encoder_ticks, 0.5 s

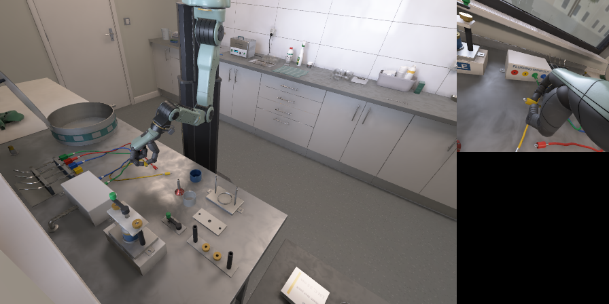R joints 43 3 118 -20 -85 44, 419 -385 95, 21 -4 -98, 3 -100 5, 0, tips 21 44 127, 25 68 130, 8 54 76, -13 52 67. Torso joints 703. Base. Camera 1231 -344 745, -74 32 -59, 35 94 7
2539,2082,3396,1821,1083,2552,0,21,44,127,25,68,130,8,54,76,-13,52,67,703,0,0,2048

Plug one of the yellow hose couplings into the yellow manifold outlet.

2484,2196,3211,1619,1011,2926,0,28,71,111,31,42,111,8,54,76,-13,52,67,703,0,0,2048
